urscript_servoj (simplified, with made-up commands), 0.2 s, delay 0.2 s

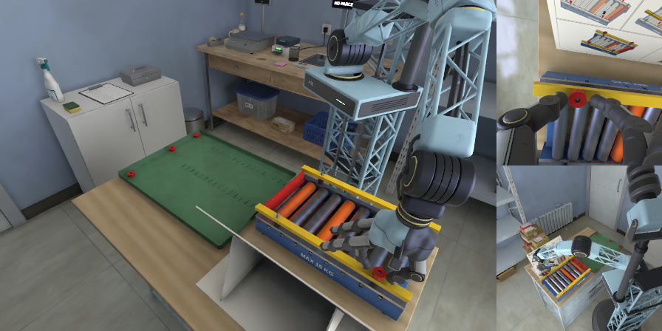R joints -77 55 -24 79 21 52 106, 441 692 136, 4 -5 -100, 54 -84 6, 33, tips 0 -29 176, 30 125 157, 0 27 178, -30 124 157. Torso joints 626. Base. Camera 860 931 715, -30 -74 -60, -93 38 0
servoj([-1.3397, 0.9627, -0.4242, 1.3731, 0.3694, 0.9140, 1.8448])
rq_move(199)
set_thumb([0.000, -0.029, 0.176])
set_index([0.030, 0.125, 0.157])
set_middle([0.000, 0.027, 0.178])
set_ring([-0.030, 0.124, 0.157])
set_torso([0.626])
set_base([0.000, 0.000, 0.0000])

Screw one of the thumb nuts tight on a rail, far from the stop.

servoj([-1.2439, 0.9030, -0.2466, 1.4143, 0.1748, 0.8332, 1.1995])
rq_move(200)
set_ring([-0.030, 0.123, 0.158])
set_base([0.000, 0.000, -0.0002])
